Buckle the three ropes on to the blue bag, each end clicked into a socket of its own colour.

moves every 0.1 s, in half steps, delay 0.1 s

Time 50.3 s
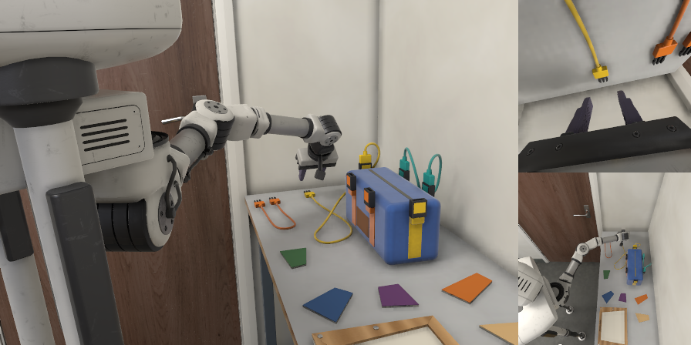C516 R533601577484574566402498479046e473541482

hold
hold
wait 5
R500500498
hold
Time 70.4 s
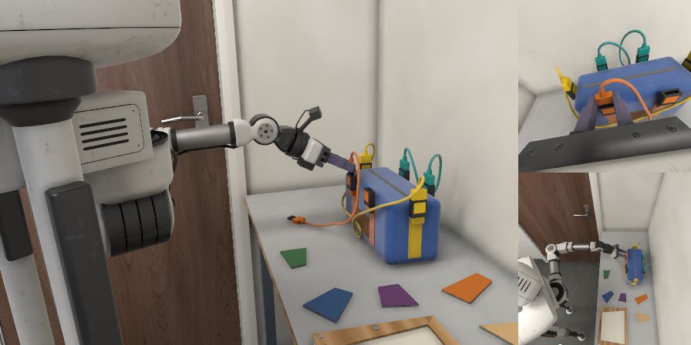C516 R552575507587547513516499401029e414552477

R502542500
hold
R504528501497500508500
hold
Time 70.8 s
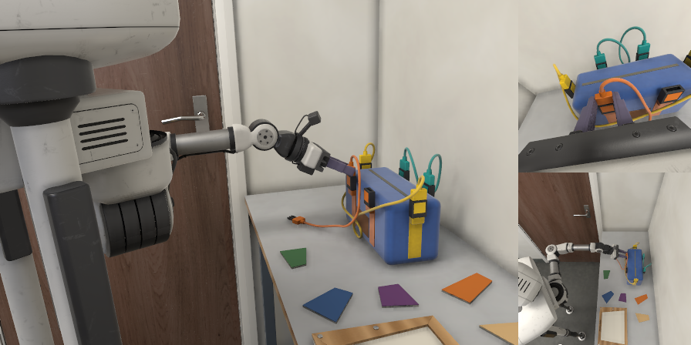C516 R552577507588546514515500401029e413553476

hold
R502520502
R502512500497500506500
R500506500497500504500
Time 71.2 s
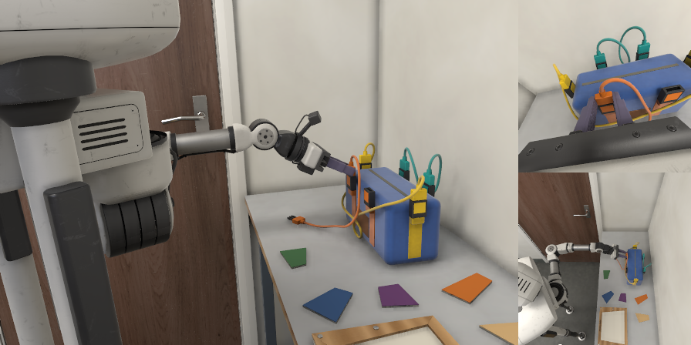C516 R552577507588546514515500401029e413553476

R500500500e504490501
R500498500e504488501
R500496500498500502500e500488500
hold
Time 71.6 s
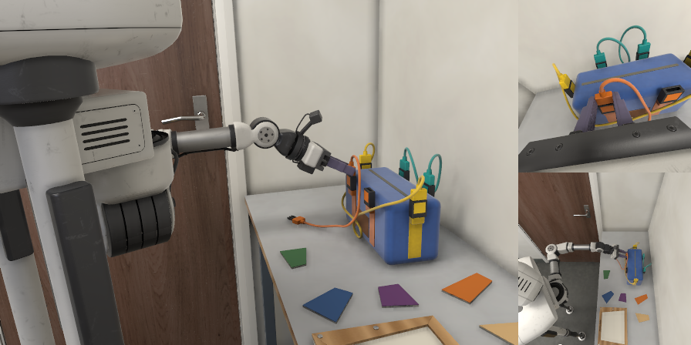C516 R552577507587548513516499401029e413552476

hold
hold
R500498500500500500510
R500500500500500500509
hold
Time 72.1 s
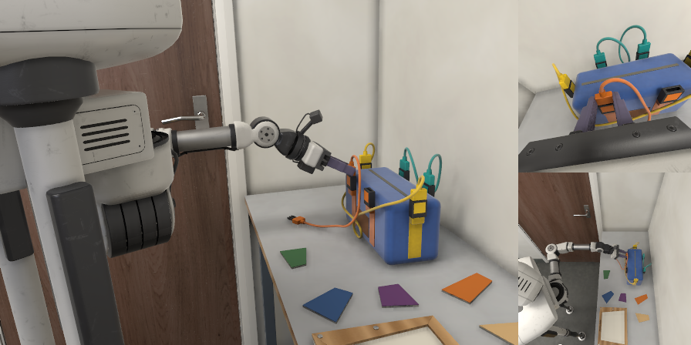C516 R552577507587548513515499401032e414551477

hold
hold
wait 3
R490492499
R476484499
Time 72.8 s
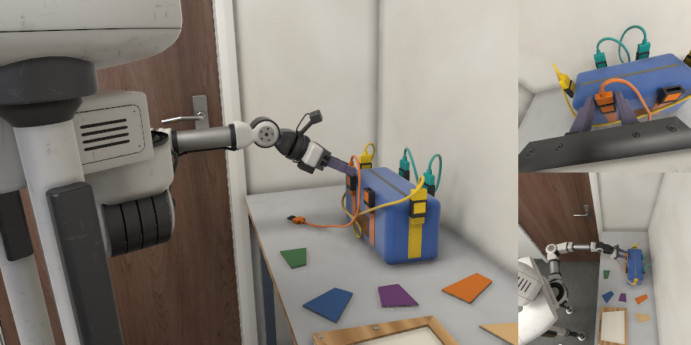C516 R552577507587548513515499401038e414551477

R457486510507502509500
R444500520517504522508
R443520530532510542500
R448540533542516561500
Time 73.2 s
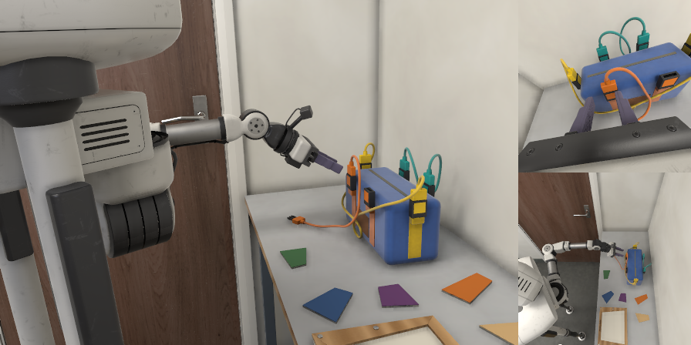C516 R543575510582555516513508401038e409548474

R456548534544524573500
R458550534543528577500
R460546532537532580500
R460546530531534581500e587456519
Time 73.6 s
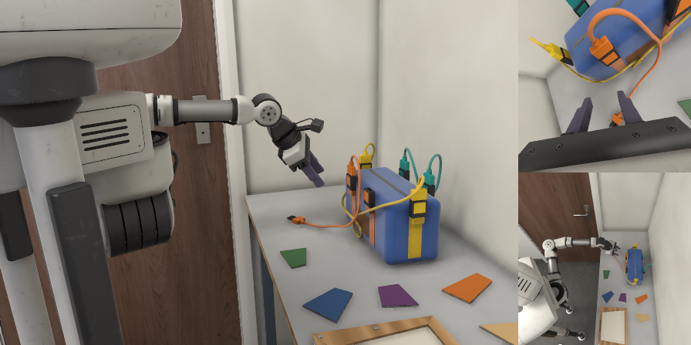C516 R534585516550583525484537408046e416531475

R462544529523536582500e594488526
R461546527515538581500e594510528
R465546525508538578500e600504521
R469546522502534572500e597502513
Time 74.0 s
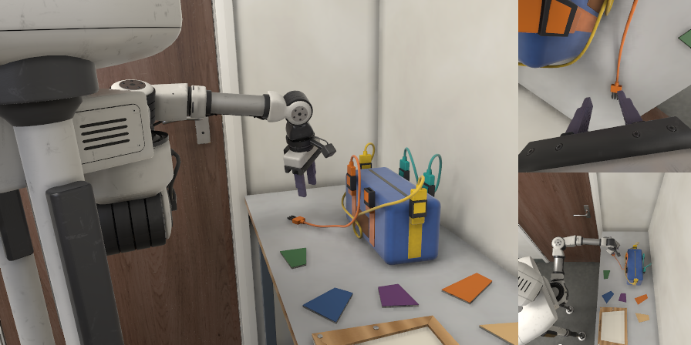C516 R526593522505595530443527423046e434526479

R474542518498526561500
R480540513496520545500
R487536508497512527500
R493530505
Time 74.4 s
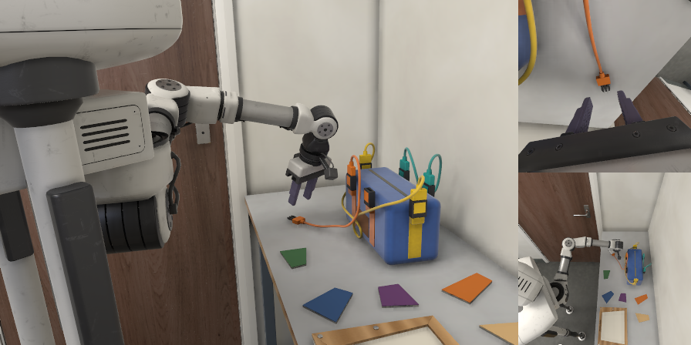C516 R521601525474592530424500435046e451527481

R498518502
R500506500500500500500
hold
R500500500
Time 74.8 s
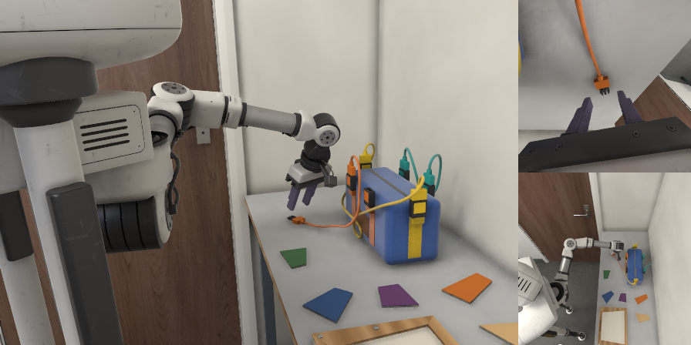C516 R520604526472591530424498435046e453529482

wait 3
R500508500
R500516500
R500530500502500498500
R502536500
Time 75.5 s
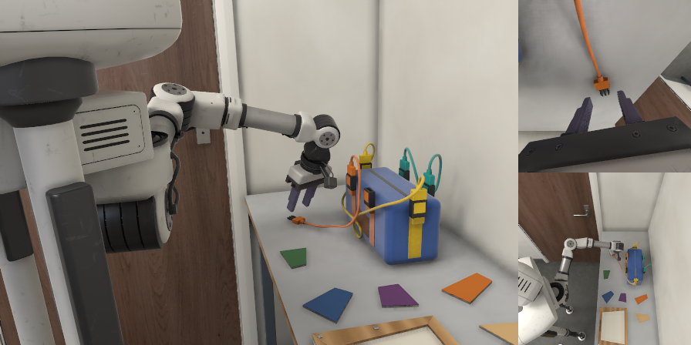C516 R520606526472591530424498435046e453530482

R500538500502498498500
R500532500
R500524500502500498500
R500514500
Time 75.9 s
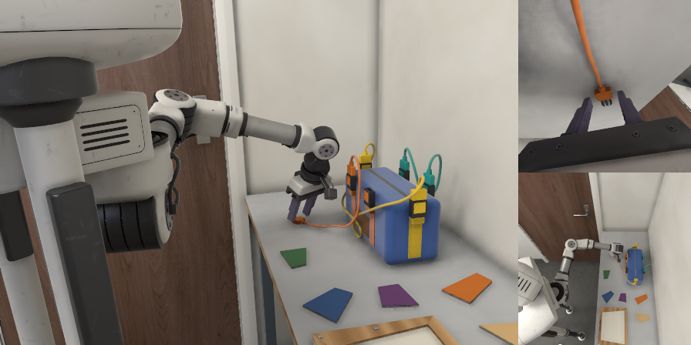C516 R520613526473591531424500435046e453533483

R500506500
hold
hold
R500500500500500500460
R500500500500500500460
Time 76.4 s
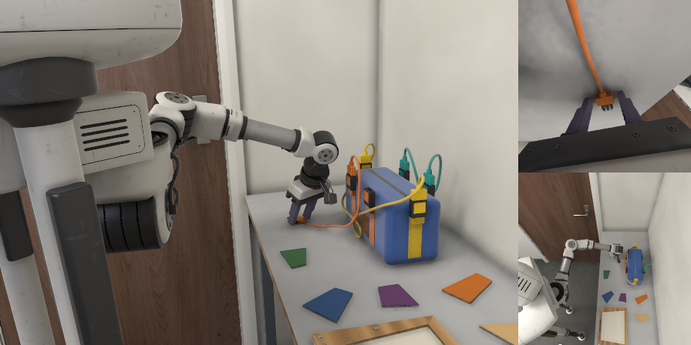C516 R520615526474591532424501435046e453534483

R500500500500500500460
R500500500500500500460
R500500500500500500470
hold
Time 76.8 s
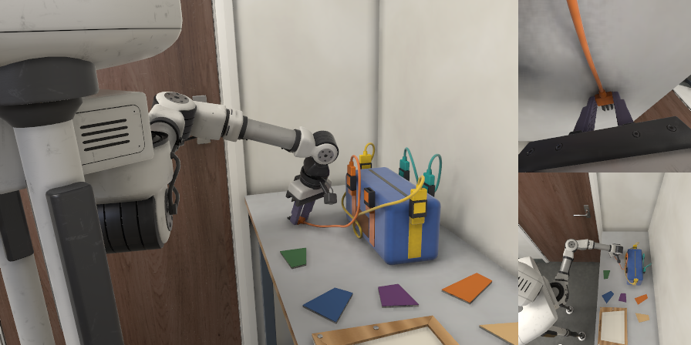C516 R520615526474591532424501435029e453534483

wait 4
R502486498
R505472493500500498500
R511452480500494488500
R520440465503488475500
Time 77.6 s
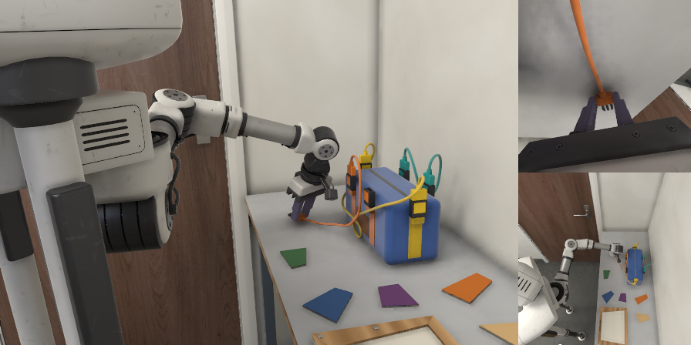C516 R521611525475591532424502435029e453533483

R530430452502480457500
R537428445502474441500
R541430442497470430500
R542434440492468426500
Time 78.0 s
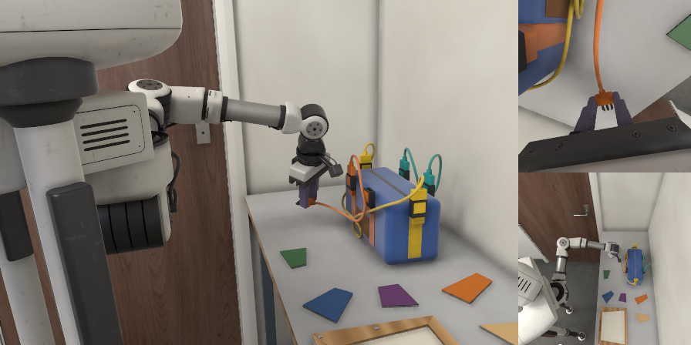C516 R527598515501595532439526425029e442527480

R544438440486468425500
R544438440480468424500e414552489
R542438440474472425500e422568490
R542438438470474425500
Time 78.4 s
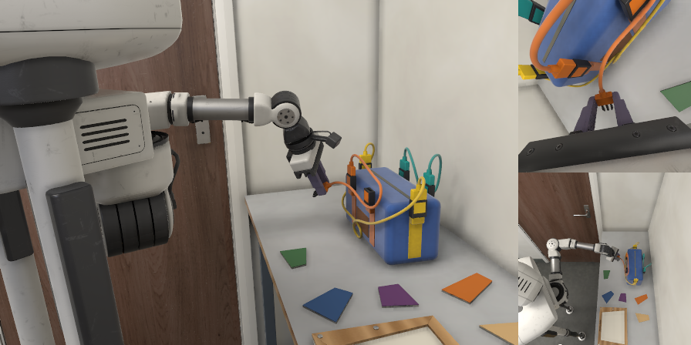C516 R536585503542586528476540412029e424531477

R544438436466478428500
R546438433462480430500
R545440431462486439500
R544446434463490446500
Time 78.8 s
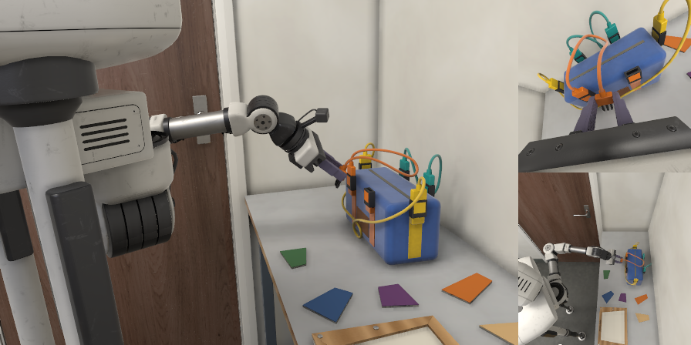C516 R545572490576562520507522403029e412547475

R540460440468494458500
R538474449476498469500
R530492466487500481500
R520506481
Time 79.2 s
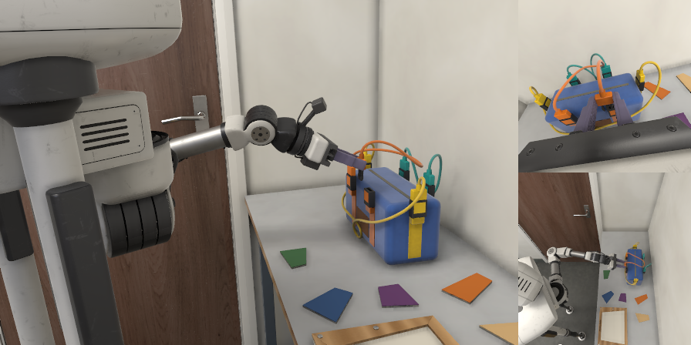C516 R553565479590542512514500401029e413562476

R511510492
hold
hold
hold
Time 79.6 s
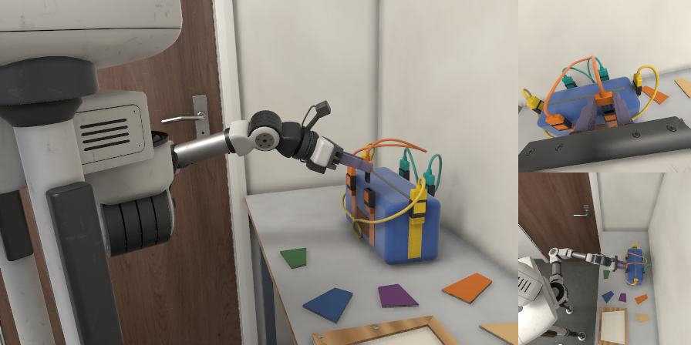C516 R556566477591541512514499401029e415565477

hold
hold
hold
hold
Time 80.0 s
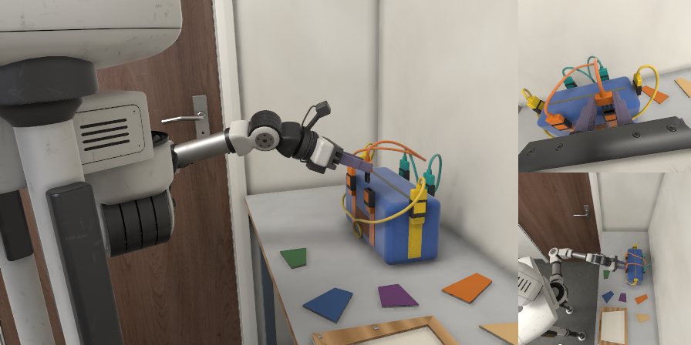C516 R556566477590541512514499401029e415565477

hold
hold
hold
hold
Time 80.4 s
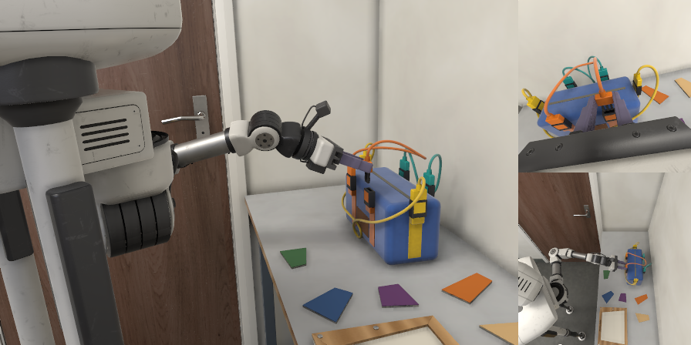C516 R556566477590541512514499401029e415565477

hold
hold
hold
hold
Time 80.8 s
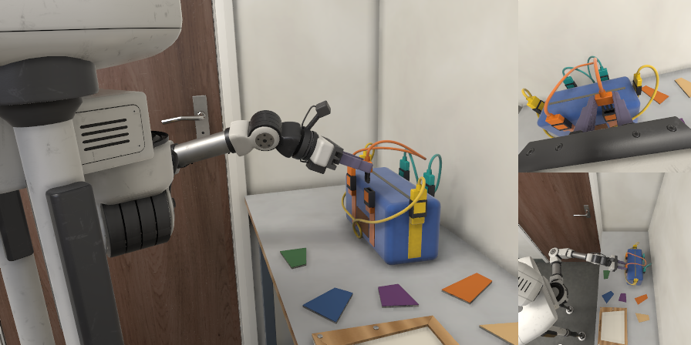C516 R556566477590541512514499401029e415565477

hold
hold
hold
hold
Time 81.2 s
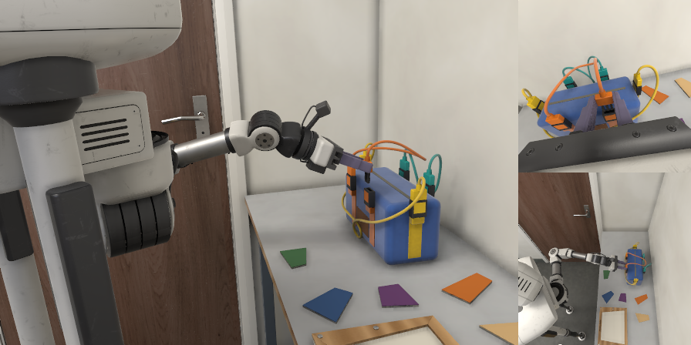C516 R556566477590541512514499401029e415565477

hold
hold
hold
hold
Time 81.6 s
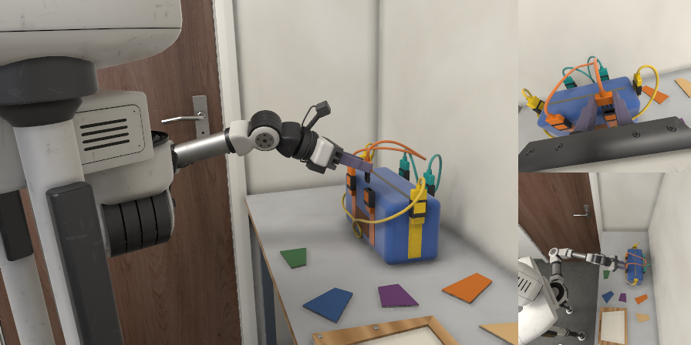C516 R556566477590541512514499401029e415565477

hold
R500508500498498500500
R502514498
R504516499
R504512501
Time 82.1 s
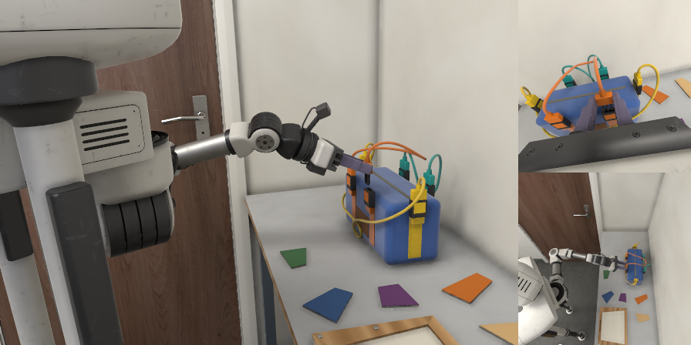C516 R556568477590541513514498401029e415566477

R504510501
R504510499
R502514500
R498518500
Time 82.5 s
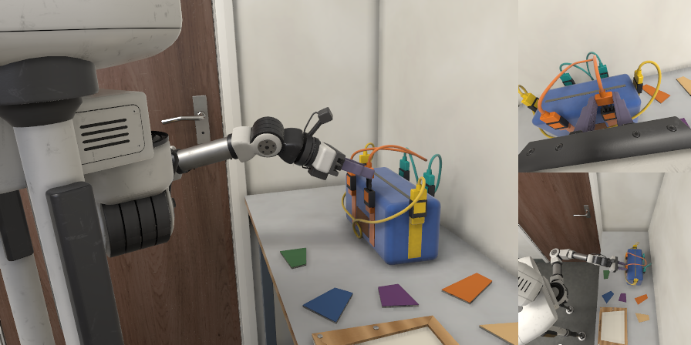C516 R556570477590541513514499401029e416568477

R498524500500500502500
R500530500e498506498
R500538500499500506500
R500540500
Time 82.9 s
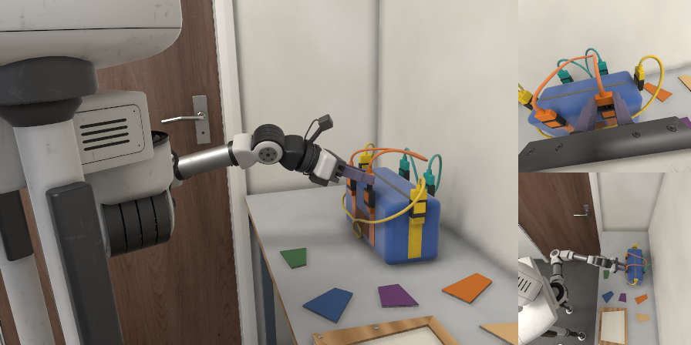C516 R557574477591540513514499401029e416571476

R500536500
R500532500
R500524500
hold
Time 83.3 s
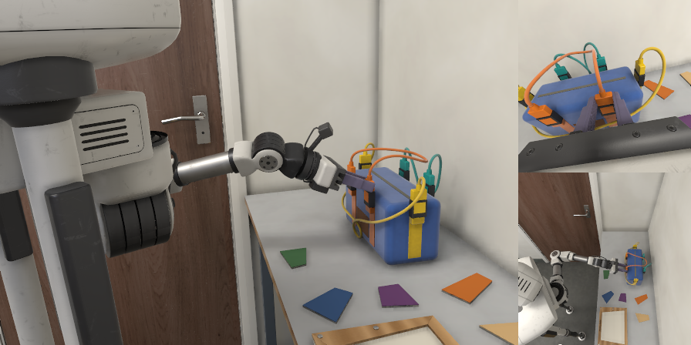C516 R557577477591540513514500401029e415573475

R500524500
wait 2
R500518500
R498512500497500506500
R498506498497500504500
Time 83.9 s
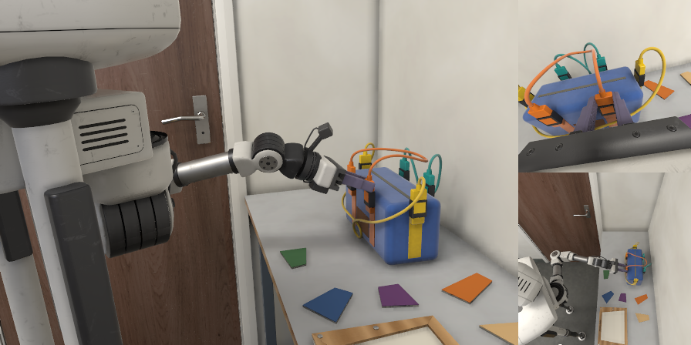C516 R557577477591540513514500401029e415573475

R498502498
R498498498
R496496499498500502500
hold
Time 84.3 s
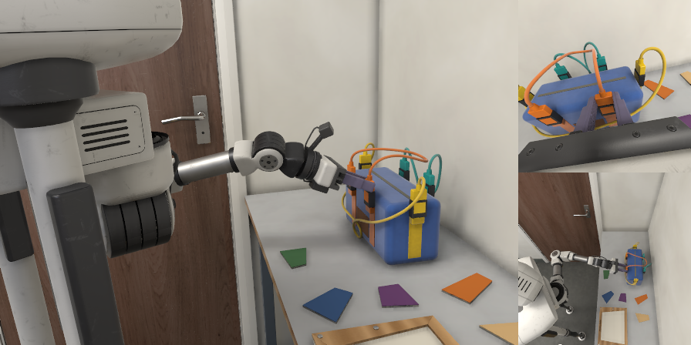C516 R557577477590541513515499401029e415573476

R496496499
hold
hold
R496498499498500500510
R496500499
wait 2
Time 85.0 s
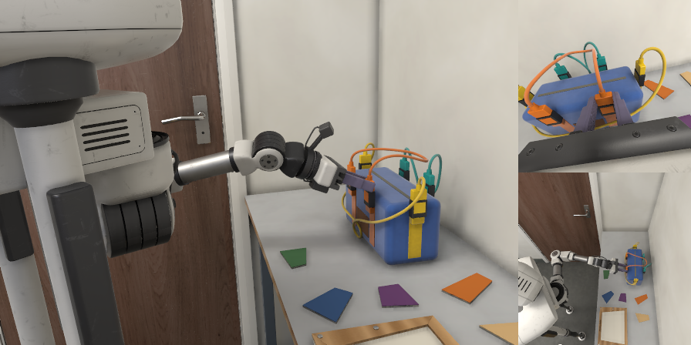C516 R557577477590541513515499401035e415573476

hold
hold
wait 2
R490492499
R477480497
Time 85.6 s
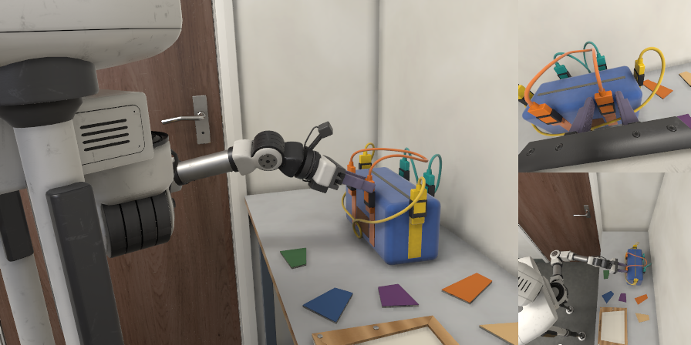C516 R556577477590541513515498401039e415572475

R459456495
R444438491e443448479
R432422491e434436471
R430414491500502500540e437444466
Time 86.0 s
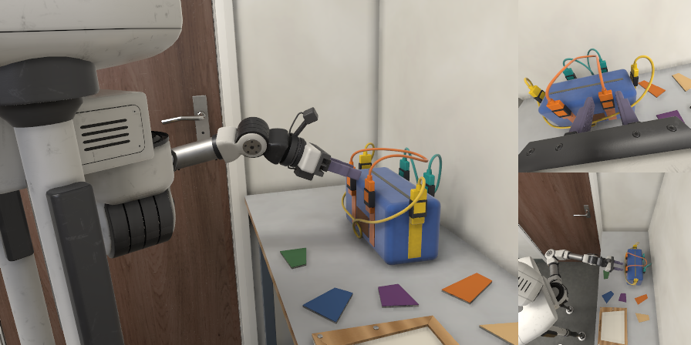C516 R549569476590541513515498401039e408567473

R438420492500502502540
R453436492500500500540
R469454496500500500540
R482472498500500500540
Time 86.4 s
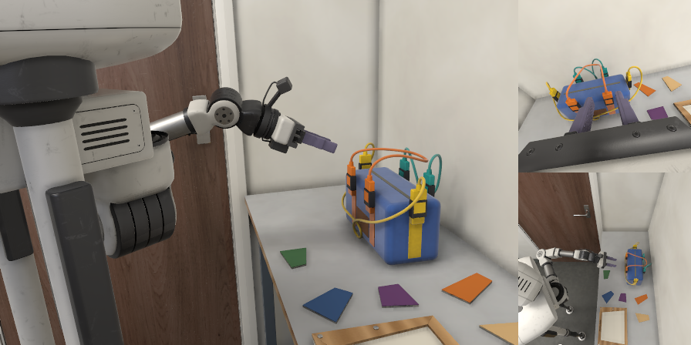C516 R535552474590541513515498401043e397557466

R490486499500500500540
R498494498500500500540
R500498500500500500532
hold
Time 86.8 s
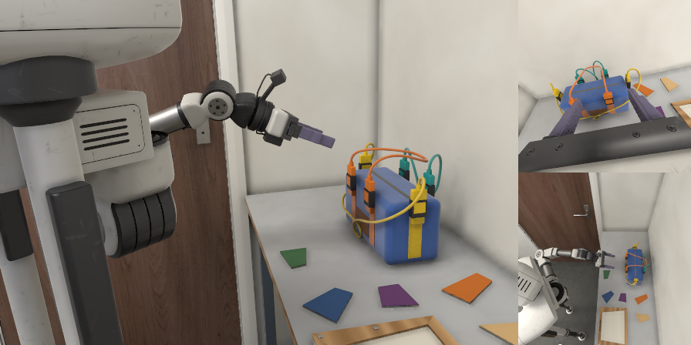C516 R534549474590542513515498401089e395555465

hold
hold
hold
hold
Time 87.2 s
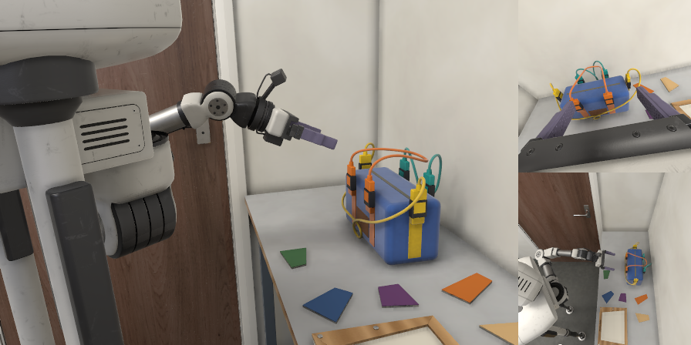C516 R534549474590542513515499401110e396555465

hold
hold
hold
hold
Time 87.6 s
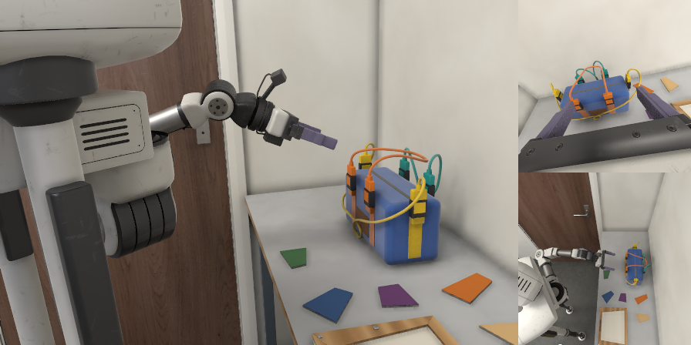C516 R534549474590541513515499401110e396555465

hold
hold
hold
hold
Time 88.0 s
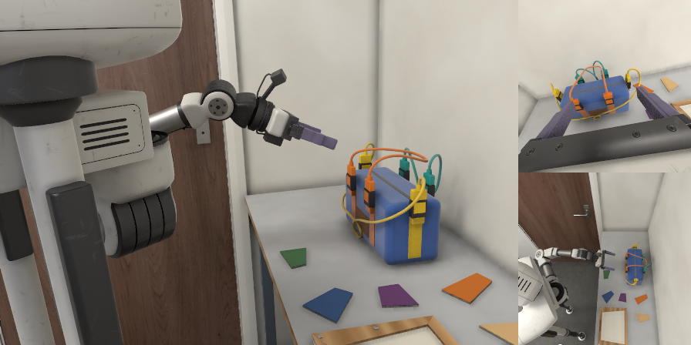C516 R534549474590541513515499401110e396555465

done
